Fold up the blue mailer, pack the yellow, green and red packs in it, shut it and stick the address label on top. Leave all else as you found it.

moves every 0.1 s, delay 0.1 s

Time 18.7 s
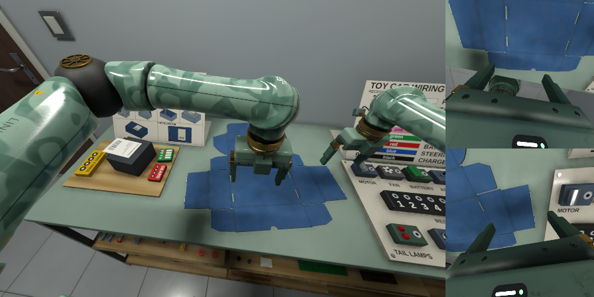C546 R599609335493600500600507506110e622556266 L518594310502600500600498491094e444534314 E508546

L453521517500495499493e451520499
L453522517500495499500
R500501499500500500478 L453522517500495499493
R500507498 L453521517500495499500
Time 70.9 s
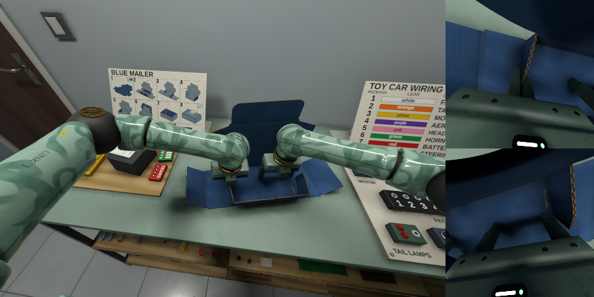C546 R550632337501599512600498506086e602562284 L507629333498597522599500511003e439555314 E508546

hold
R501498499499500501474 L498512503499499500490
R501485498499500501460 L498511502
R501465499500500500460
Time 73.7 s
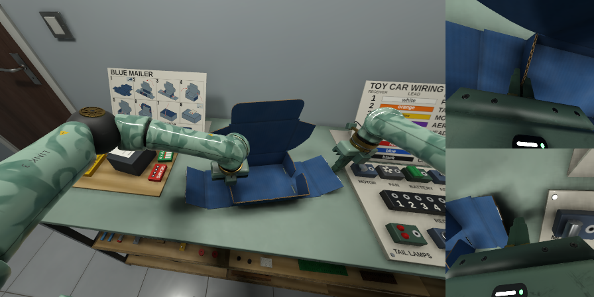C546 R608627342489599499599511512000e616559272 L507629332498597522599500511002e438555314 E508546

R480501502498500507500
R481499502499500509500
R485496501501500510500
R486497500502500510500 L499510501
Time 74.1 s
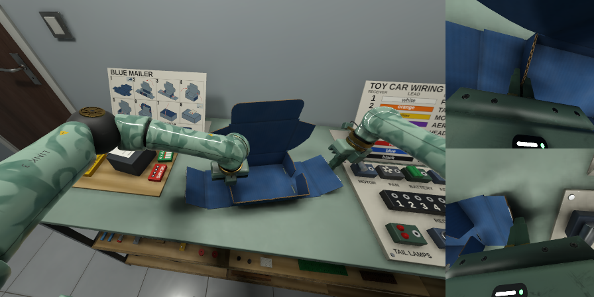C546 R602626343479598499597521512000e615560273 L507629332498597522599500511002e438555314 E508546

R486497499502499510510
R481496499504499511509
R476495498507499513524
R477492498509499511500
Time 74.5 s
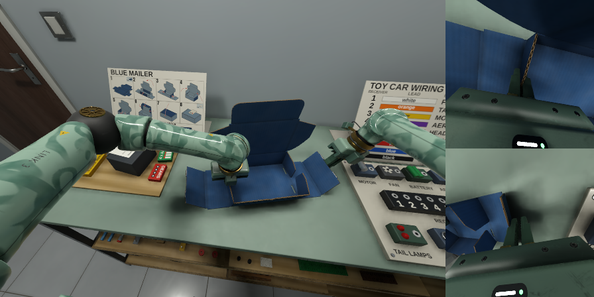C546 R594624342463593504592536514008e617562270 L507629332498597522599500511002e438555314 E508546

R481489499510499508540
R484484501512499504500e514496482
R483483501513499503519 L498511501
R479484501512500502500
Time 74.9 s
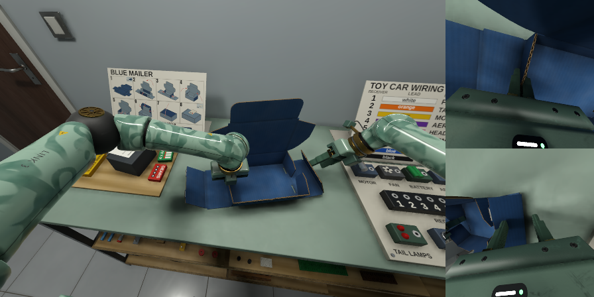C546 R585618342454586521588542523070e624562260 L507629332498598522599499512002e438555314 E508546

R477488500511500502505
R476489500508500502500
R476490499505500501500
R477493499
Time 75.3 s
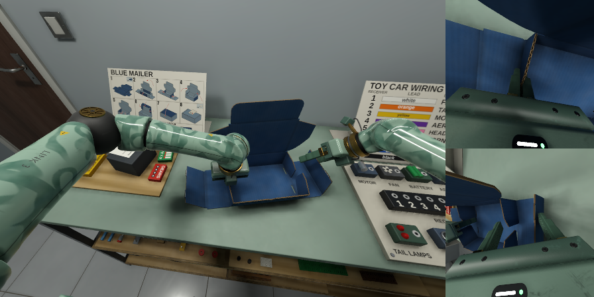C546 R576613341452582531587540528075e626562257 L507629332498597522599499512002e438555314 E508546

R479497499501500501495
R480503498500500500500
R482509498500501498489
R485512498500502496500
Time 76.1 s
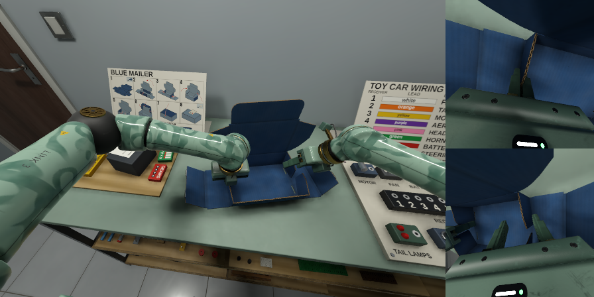C546 R563618339465587536593528524040e623564261 L507629332498597523599500512002e438555314 E508546

R498514499501506488491
R500513500502506489500
R500512500501505490493
R502510500500504491500
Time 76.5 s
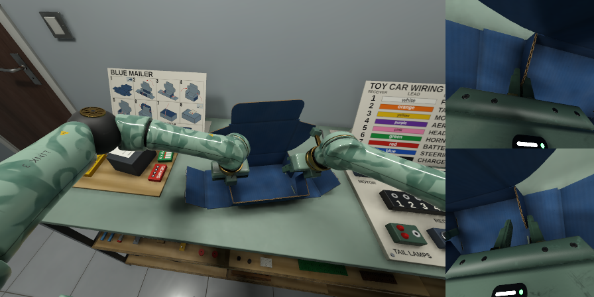C546 R563623339485590541598510516025e621565264 L507629332498597523599500512002e438555314 E508546

R501507500500503492475
R503504500500502495500
R501502500
hold
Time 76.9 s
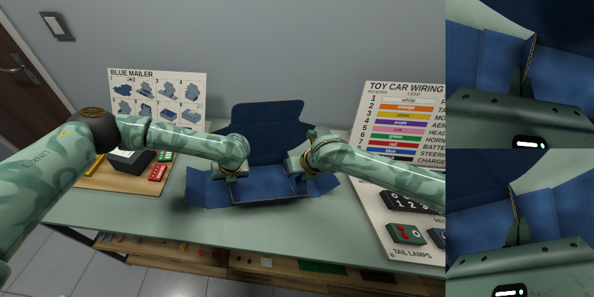C546 R564625339496591542599499512002e618566267 L507629332498597523599500512002e438555314 E508546

R501501500
hold
hold
R500501500499500501511
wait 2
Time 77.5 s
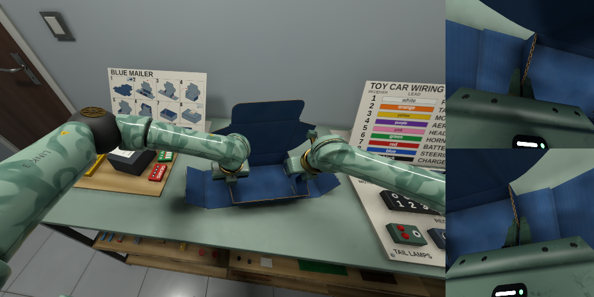C546 R565625338496591542599499512013e619566267 L507629332498597523599500512002e439555314 E508546

hold
R500495501
R501484501
R503471502
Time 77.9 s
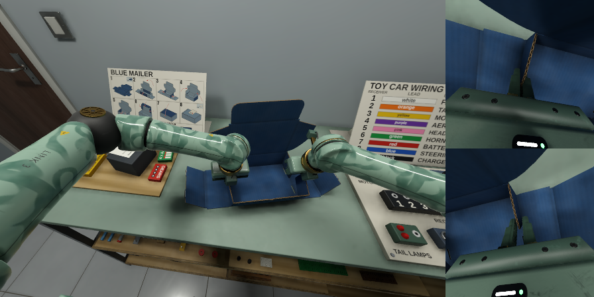C546 R565624338495591541599500512013e619565266 L507629332498597523599500512002e438555314 E508546

R506461502
R516466503496499502500
R532482504490498505500
R545496505486497507500
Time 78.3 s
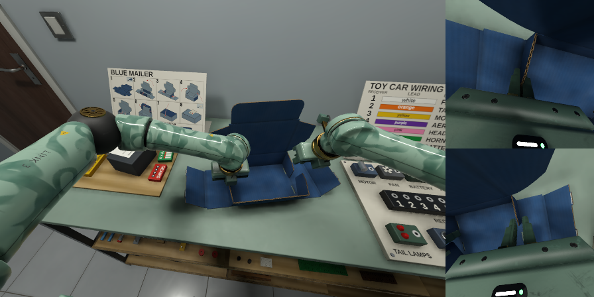C546 R570609339493592538599503512013e623556265 L507629332498597523599499512002e439555314 E508546

R550501505486497507500
R549504505486498507503
R548507506486498507500
R540515506485498508504
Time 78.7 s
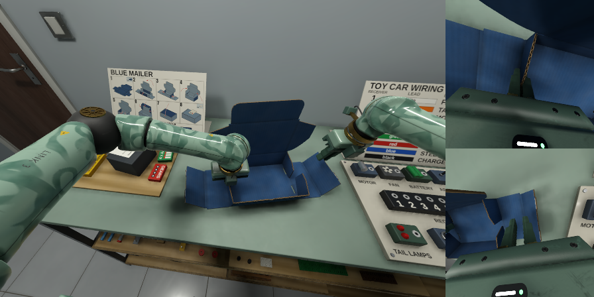C546 R591609341480597517598517514016e624555264 L507629332498597523599500512002e438555314 E508546

R528525507486498510500
R514530505489499510500
R502529502492500508500
R491522499495500508505
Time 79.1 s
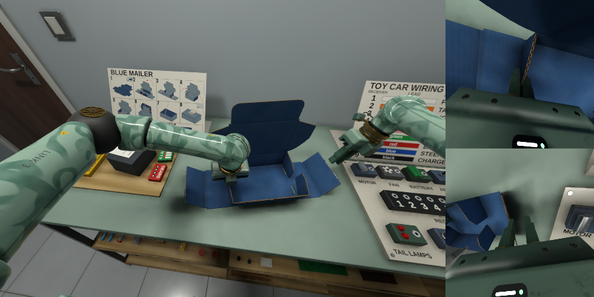C546 R602617342467594499594533512020e617558271 L507629332498597523599500512002e438555314 E508546

R480512498497500510500
R476504498498500512515
R477501498498500513500
R479502499498500514508
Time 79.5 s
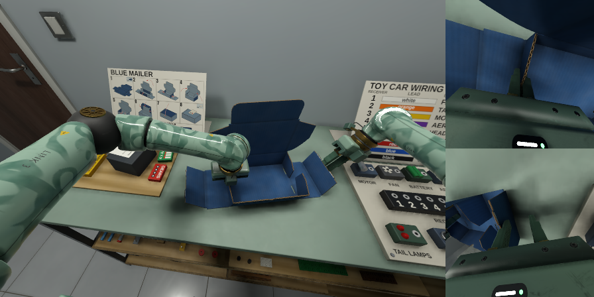C546 R595623341452588494587548510040e612563274 L507629332498597523599500512002e438555314 E508546

R479505499498500514500
R481507499499500511500
R485508499
R490509499
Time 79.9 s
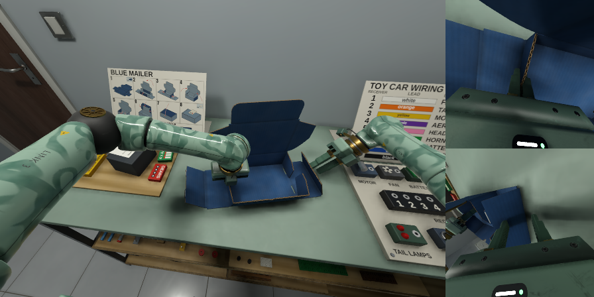C546 R585625340436576492576565509048e609568275 L507629332498597523599500512002e438555314 E508546

R493508500
R495506500499500500500
R497504501
hold
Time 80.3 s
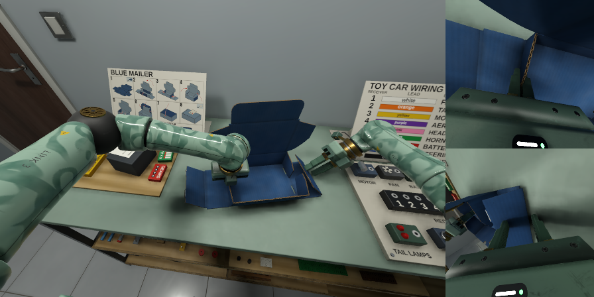C546 R583627340436576492576565509048e609569275 L507629332498597523599500512002e438555314 E508546

hold
R494505499
R491505498
R488505498
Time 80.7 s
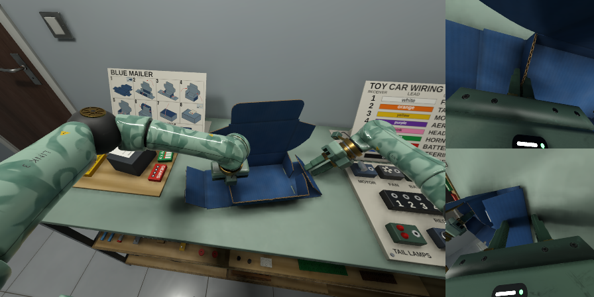C546 R583627340436576492576564508048e609569275 L507629332498597523599500512002e438555314 E508546

R487504498e503501498
R489500499e504498498
R491494500500500502503e504498497
R492486501502500502500
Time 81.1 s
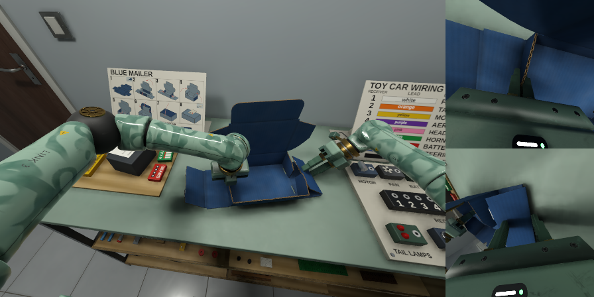C546 R580627339436577492576564508048e611568274 L507629332498597523599500512002e438555314 E508546

R492481501504500502500
R489480501508500500500
R487481502511500498500
R491488501508500499500
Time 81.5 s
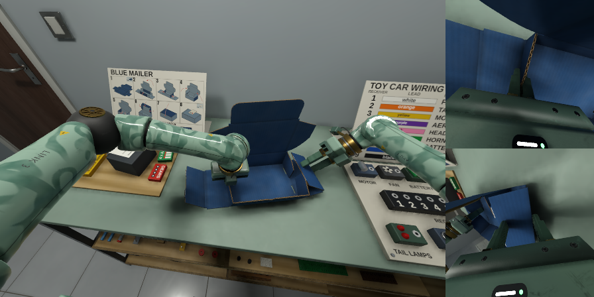C546 R577620339436577498576564513051e615566270 L507629332498597523599499512002e438555314 E508546

R497496501503500500500
hold
hold
hold
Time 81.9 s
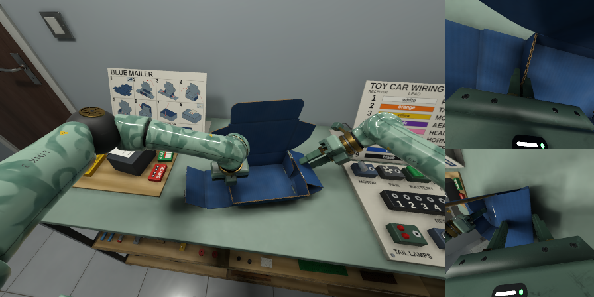C546 R574617339437578503577562517051e618566267 L507629332498597523599499512002e438555314 E508546

hold
R499501502
R498501502
hold
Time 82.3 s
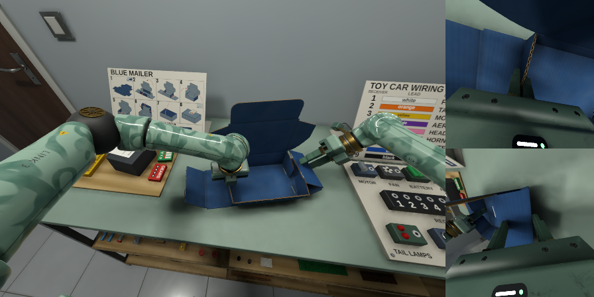C546 R574617339437577503577562517051e618566267 L507629332498597523599499512002e438555314 E508546

hold
hold
R492495502506501495503
R483490501512503490500
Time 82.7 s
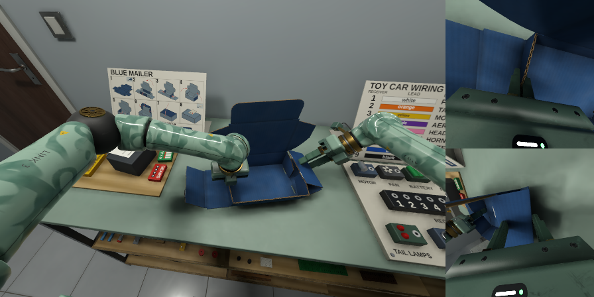C546 R574616340438578504578561518051e618566267 L507629332498597523599499512002e438555314 E508546

R480490500515503490494
R481494499515503491495
R482500499514503492500
R483507499512504492497
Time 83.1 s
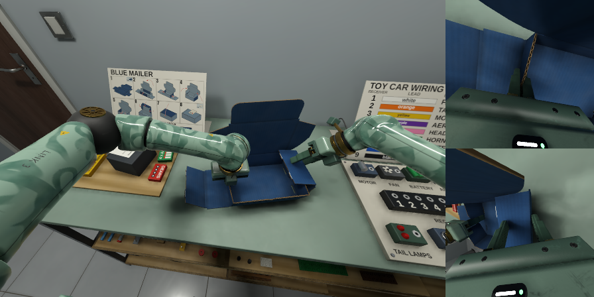C546 R566613339451584525587543525050e623564261 L507629332498597523599500512002e438555314 E508546

R489515499507505489500
R496522499502505487493
R502528499500506485500
R505535499499506483486
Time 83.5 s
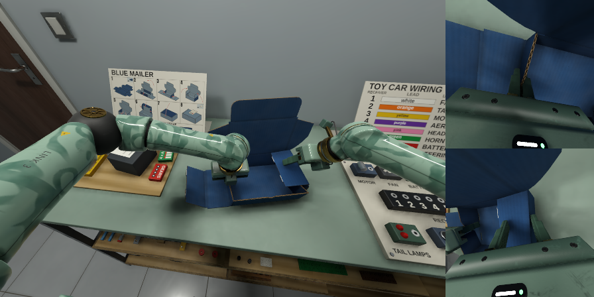C546 R561614340466586539594527522046e624565262 L507629333498597523599500511002e439556315 E508546

R509539500498506483500
R501503504499500500500 L501502503499500500500
hold
R500504503500500498503
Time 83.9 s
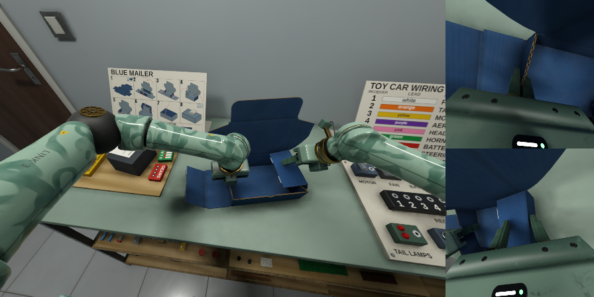C546 R560613339468586541595525520037e623564261 L506629333498597523599500512002e438555313 E508546

L500503500500501500500
R500504501
hold
R502503501499499500503
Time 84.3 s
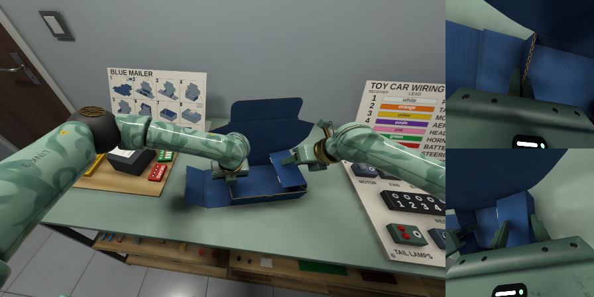C546 R560614339469586541595524521046e623564261 L507629333497597523599500511002e438555313 E508546

R503501502497495505500 L501506500
R506498503495492509500 L501508500
R510496503494492511500 L500510500
R511497502494494510500 L500511500
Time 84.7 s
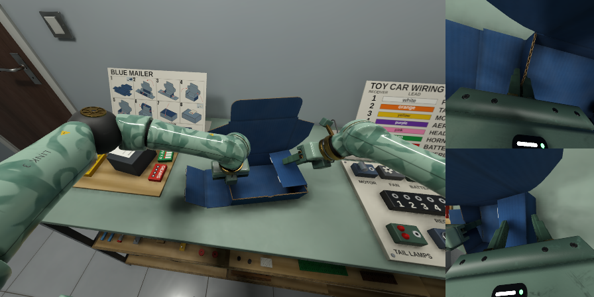C546 R561613340458584533590534527049e623564261 L507629333497597523599500512002e439555314 E508546

R511499502494496508500
R510501502495498506500
hold
R502501501499500501500
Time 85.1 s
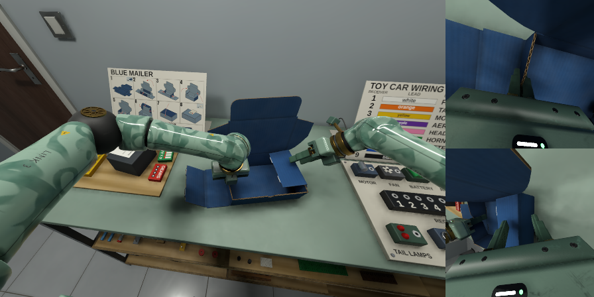C546 R566613340447581524584547528049e623565261 L507629333497597523599500512002e439555314 E508546

hold
hold
R495501499503502495497
R490500498507504490500
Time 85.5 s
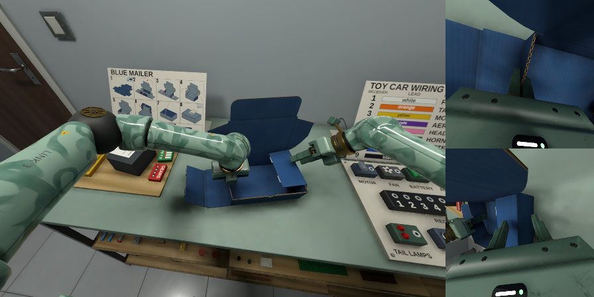C546 R566613340447581525584546528049e623565261 L507629333497597523599500512002e439555314 E508546

R489501498507506488500
R492504499504506488500
R496506500503505489500
R499509500502505490495
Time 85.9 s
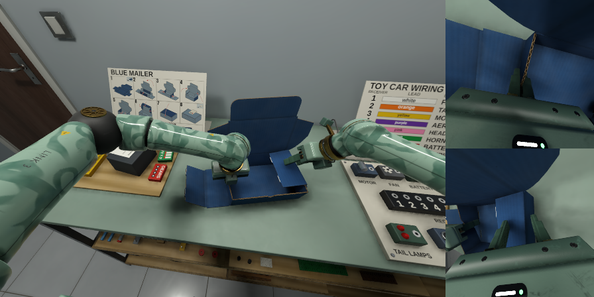C546 R562614339465587536593527524046e624563261 L507629333497597523599500512002e439555314 E508546

R501511500500504491500
R502511500500503492500
R501509500500502495500
R501509500
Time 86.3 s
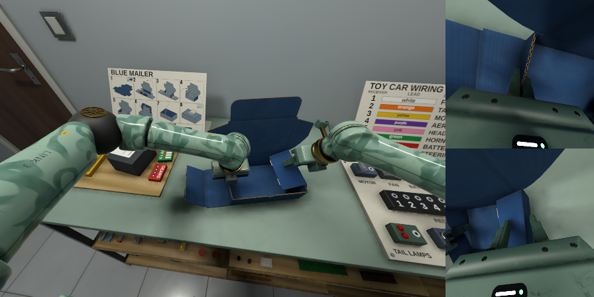C546 R562615339478589540597515519041e622563264 L507629333497597523599500512002e439555314 E508546

hold
hold
hold
R500502501498499499509
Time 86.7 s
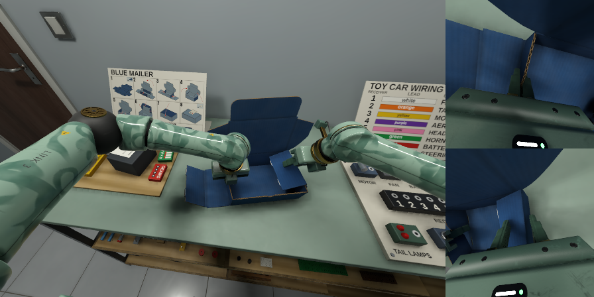C546 R562615339478589540597515519041e622563264 L507629333497597523599500512002e439555314 E508546

R499497501498499500523
R497497501
R496501500
R497507501500500499500
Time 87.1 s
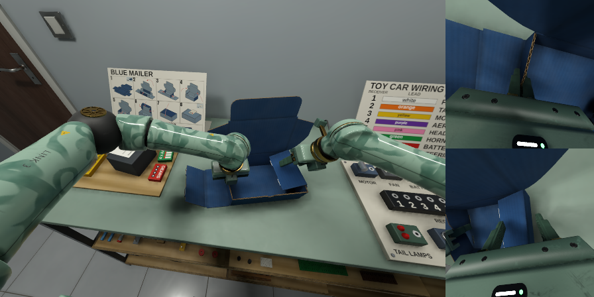C546 R561615339478589539597516519064e622562264 L507629333497597523599500512002e439555314 E508546

R500512501500501498491
R503515501500502497500
R505516500500502496484
R508521500500503494500
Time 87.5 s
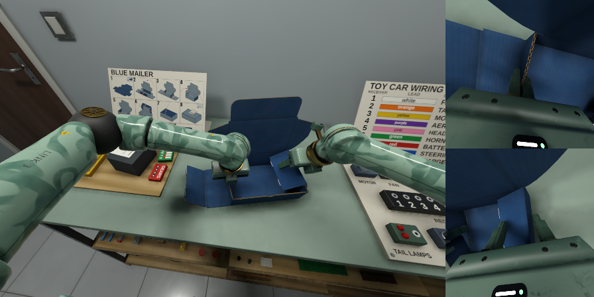C546 R560618339480589540597514518048e621564265 L507629333498597524599500511002e439555314 E508546

R512526501499504492478
R514529501498504490500
R502503503500500500500 L502502503
R502502503499499502510
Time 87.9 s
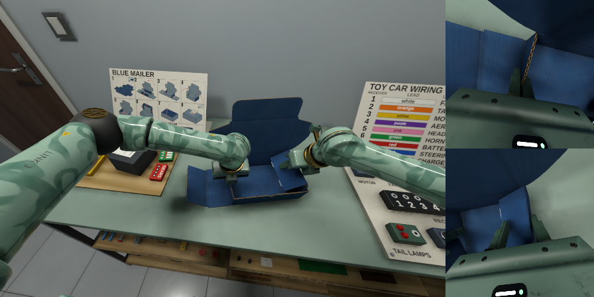C546 R561618339485589543598509516046e621565266 L508629334498597524599500510002e440556314 E508546

hold
hold
R499503500500500498491 L499502499500501500500
hold
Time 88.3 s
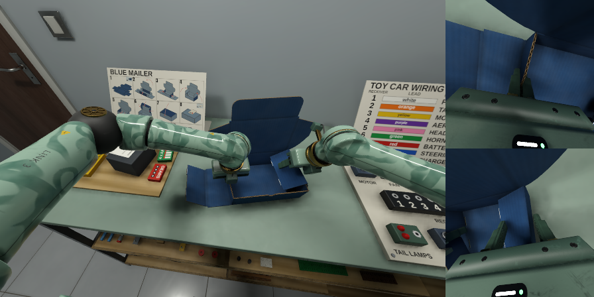C546 R560618339482589542598512517049e621564264 L507629333498597523599500511002e439555313 E508546

hold
R502492500500500499507 L500504500
R501480498 L500507500
R497472489499500499497 L499509500
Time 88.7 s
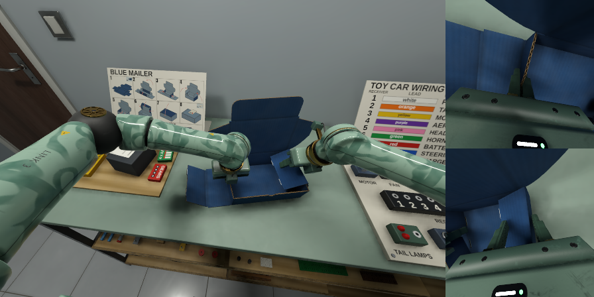C546 R561615339483589542598511517056e621564264 L507629333498597524599499511002e439555313 E508546

R493474478497500499473 L499510500
R485485465496499500500 L497511499
R479496454496498501481
R482503450495499500500 L499511499
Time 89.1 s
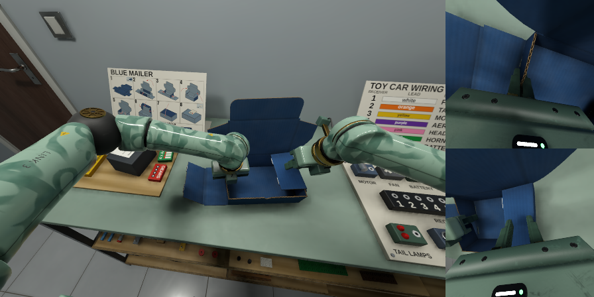C546 R557607327484591539598511517014e623559264 L508629334498597524599499510002e438555313 E508546

R482506451494499500489
R483514460495499500500
R486522470496500500500
R490526484
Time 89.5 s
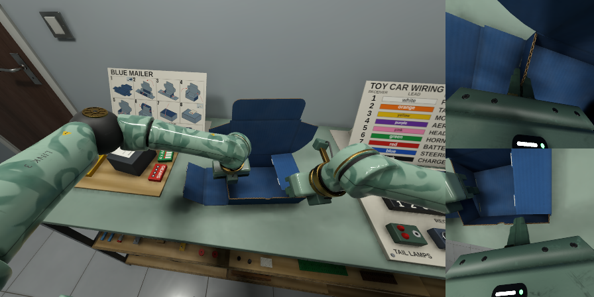C546 R549611308483593533598512517000e625559261 L508629334497597524599500511002e439555314 E508546

R495524497
R497515507
R497514513
R496514515
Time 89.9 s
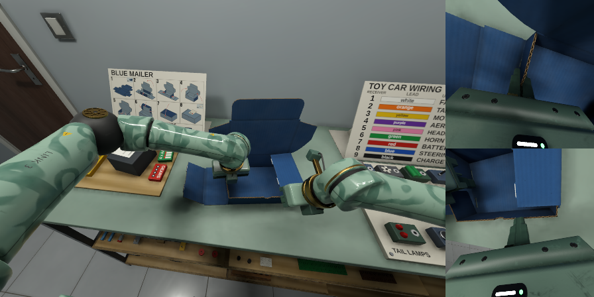C546 R547615308484593534598511517000e623564262 L507629335498597524599500511002e439556314 E508546

R500501503500500500510 L500502503
R500502501500500500505
R500503502
hold
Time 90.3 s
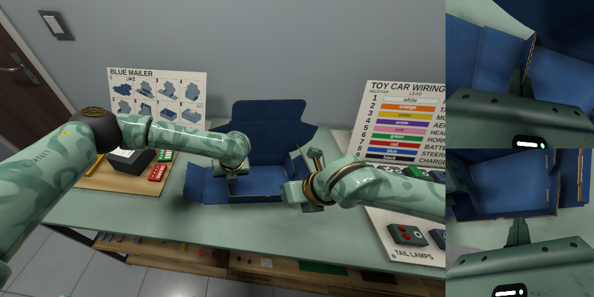C546 R548615307484593534598511516000e623563261 L507629334497597524599500511002e439555313 E508546

hold
hold
R499501499
R499499495 L500504498
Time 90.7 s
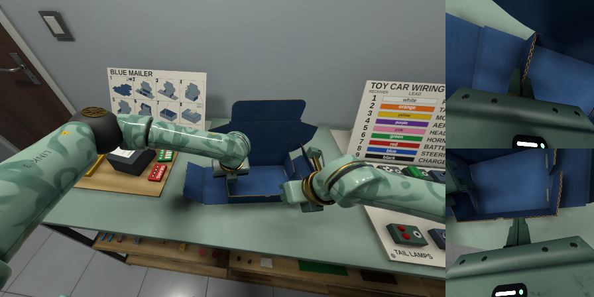C546 R548615307484593534598511516000e623563262 L507629335497597524599500511002e439555313 E508546

R499497491 L500506498
R496499490499504502500 L500508498
R493505491498507503500 L500510498
R492510495498505502500
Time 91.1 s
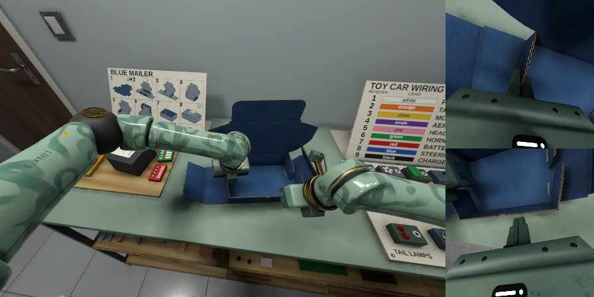C546 R546614304484593534598513512000e623563262 L507629335497597524599500511002e439555314 E508546

R495512501
R498508508
R499503512
R499500512
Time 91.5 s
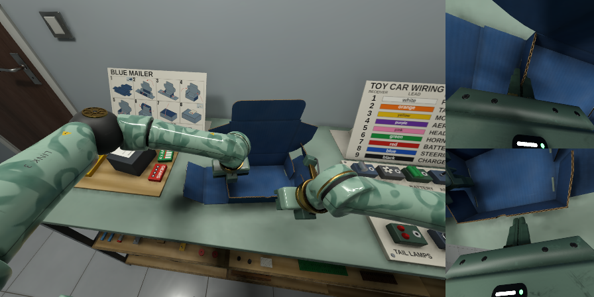C546 R544618305484593533599514509000e621566263 L507629335497597524599500511002e439555313 E508546

R500500510
R500500509
R500500508
L500511497499501500500
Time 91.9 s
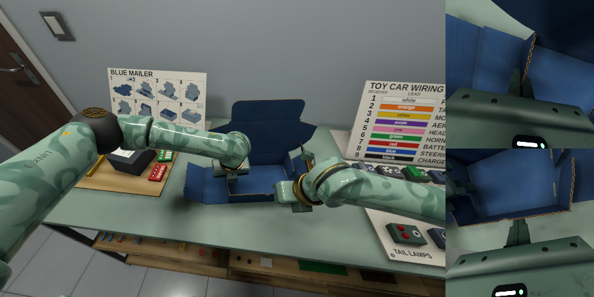C546 R544619309484593532599514509000e620566265 L507629335497597524599500512002e439555314 E508546

R500499504
hold
hold
R510496498
R522492493501500500511
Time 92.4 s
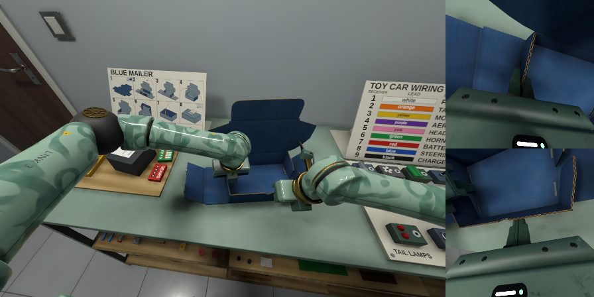C546 R545618309484593532599514509000e620566265 L508629335497597524599500512002e440555314 E508546

R535490493501498503500
R545489498500496506512
R551488501500496508500
R552489504500496508513
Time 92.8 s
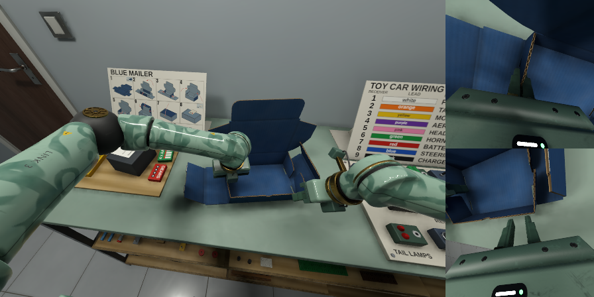C546 R561614307477592532597520513023e630560250 L507629335497597524599500512002e440555314 E508546

R551489508499495508500
R548490513499495509517
R542494524497496510500
R535497535495496511513
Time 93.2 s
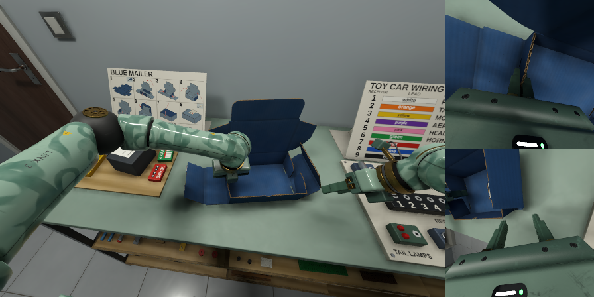C546 R583609311462588528592534518053e637552233 L507629335497597524599500512002e440555314 E508546

R523499541494496511500
R512501542495497510500
R500502539495498507500
R491503534495498505500
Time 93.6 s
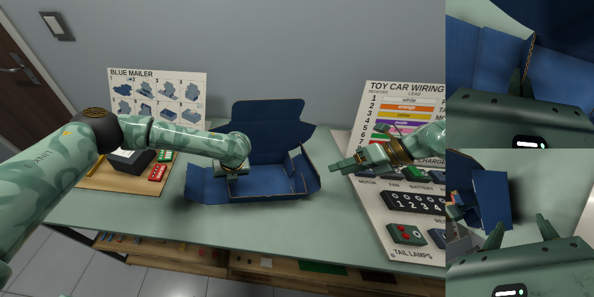C546 R592609329446582519584551519065e633556245 L507629335497597524599500512002e439555313 E508546

R487503529495499504500
R488503523496499503503
R492502513
hold
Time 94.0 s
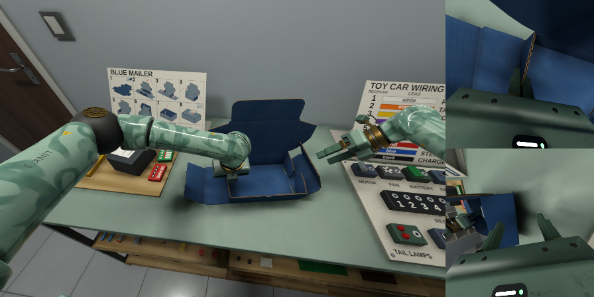C546 R587609340441580512580557518068e625560261 L507629335497597524599500512002e440555313 E508546

hold
R500501500
hold
hold
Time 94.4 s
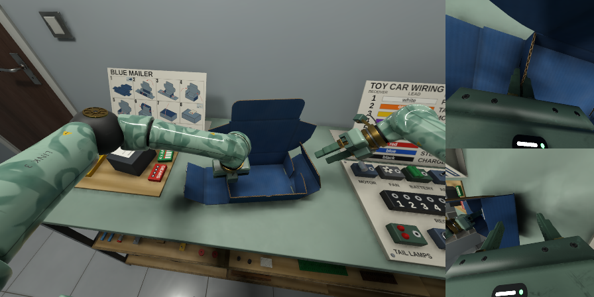C546 R587610340441580513581556518068e624560262 L507629335497597524599500512002e440555313 E508546

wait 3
R501500500
R502500500
hold
hold
